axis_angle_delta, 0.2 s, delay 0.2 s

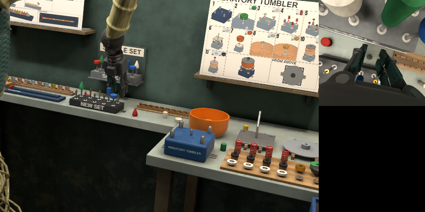R 623 60 61, 25 23 -94, 68 -74 0, 35. Camera -31 -1448 520, 47 83 -30, 88 -47 8

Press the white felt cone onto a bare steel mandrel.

position: 0.0 0.1 -0.7; rotation: 0.24 -0.88 -0.42 0.1
